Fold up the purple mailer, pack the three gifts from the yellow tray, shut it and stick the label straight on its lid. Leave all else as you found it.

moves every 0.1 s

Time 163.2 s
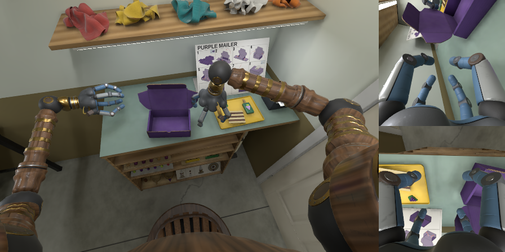C557 R529669381497599513415491552138t500421679i578500679m500579679r421500679e625609331 L413662398586532541524546414058t500539679i539500679m500462679r461500679e370644267 E493557

R536507510499498499500e520496486
R536507510e519496485
R536506509499499500500
R535506509499498500500
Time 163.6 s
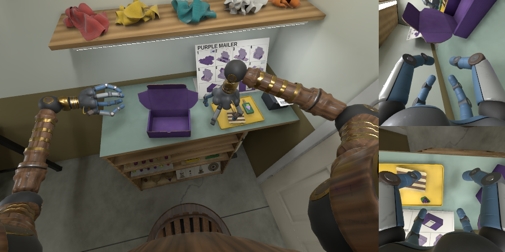C557 R545672386497599511414492550138t500421679i578500679m500579679r421500679e634607324 L413663398586532541524546414058t500539679i539500679m500462679r461500679e370644267 E493557

R536507509499498499500
R535507509499499499500
R535506510499499499500
R536506510499499499500e512494490
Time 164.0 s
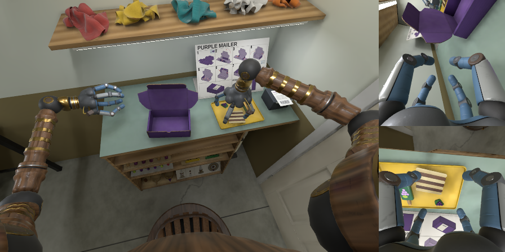C557 R560676391498600509412494548138t500421679i578500679m500579679r421500679e641606317 L413663398586532541524546414058t500539679i539500679m500462679r461500679e370644267 E493557

R533506508500499500500e511493491
R520503505500499500500e506496495
R507500501
hold
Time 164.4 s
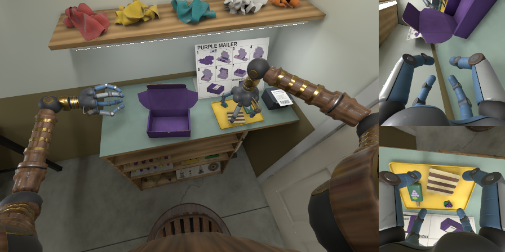C557 R568677393498600508412494547138t500421679i578500679m500579679r421500679e644604314 L412662398586532541524546414058t500539679i539500679m500462679r461500679e370644267 E493557

hold
L500499499
hold
R499499498 L499498498
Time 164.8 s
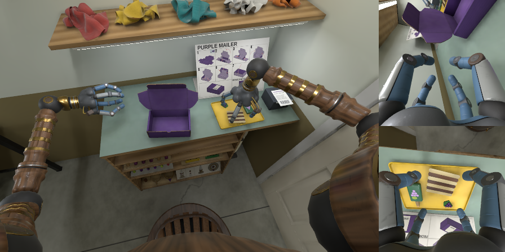C557 R567677392498600508412494547138t500421679i578500679m500579679r421500679e644604314 L413662398586532541524546414058t500539679i539500679m500462679r461500679e370644267 E493557

hold
hold
hold
R498509504497500499500t500495500i506500500m500505499r495500500
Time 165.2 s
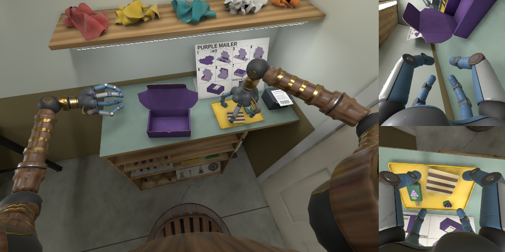C557 R567677393498600508412495547138t500421679i579500679m500579679r421500679e644604314 L412662398586532541524546414058t500539679i539500679m500462679r461500679e370644267 E493557

R497519507494500499500t500493500i507500500m500507499r493500500
R497521506495500499500m500506500
R499516503497500499500
R500513500498500499500
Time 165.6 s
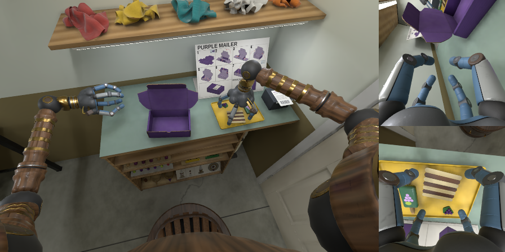C557 R566686395499600500412499547152t500414679i585500679m500585679r415500679e639607319 L412662398586532541524546414058t500539679i539500679m500462679r461500679e370644266 E493557

R501511499t500504500i497500500m500497500r503500500
R500506500
R499502502500499500500t500505500m500498500
R499500503t500501500m500499500
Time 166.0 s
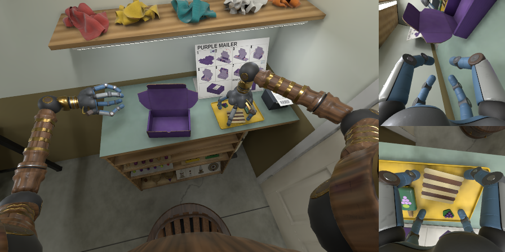C557 R566688396500600500411500546145t500419679i582500679m500583679r417500679e637608320 L412662398586532541524546414058t500539679i539500679m500462679r461500679e370644266 E493557

R499499503500499500500t500506500i490500500m500490500r511500500
R499499499501498500500t500499500i498500500m500498500r503500500
R500499495t500502500i495500500m500495500r505500500
R502499492500499500500t500502500i497500500m500497500r502500500
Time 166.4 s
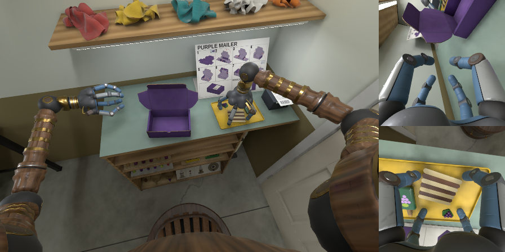C557 R566688395500600500411500545138t500421679i577500679m500578679r423500679e638608320 L412662398586532541524546414058t500539679i539500679m500462679r461500679e370644266 E493557

R503499492500499500500t500506500i495500500m500495500r505500500
R504499495500499500500t500503500i495500500m500495500r505500500
R504499497500499500500t500504500i495500500m500495500r505500500
R503499497500499500500t500505500i495500500m500495500r505500500
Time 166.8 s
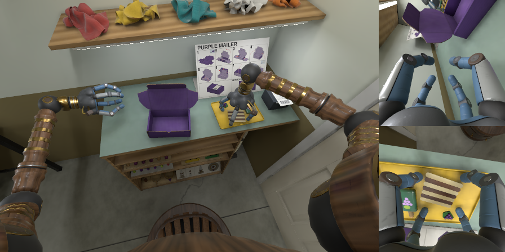C557 R567688393500600500410500543126t500426679i571500679m500572679r429500679e639608318 L412662398586532541524546414058t500539679i539500679m500462679r461500679e370644266 E493557

R503500497500499500500i495500500m500495500r505500500
R503499498500499500500t500505500i496500500m500495500r505500500
R503499498500499500500t500505500i497500500r503500500
Rt500507500i490500499m500490499r510500499
